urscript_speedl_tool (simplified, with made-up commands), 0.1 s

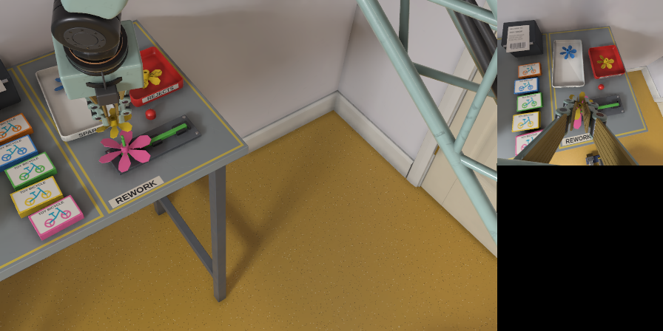R -232 749 698, -12 93 34, 96 2 29, 14. Camera 871, 3 79 61, 100 -3 0

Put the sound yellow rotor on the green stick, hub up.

speedl(in_tool([-0.051, 0.013, 0.031, 0.00, 0.00, 0.00]), a=5)
rq_move(240)
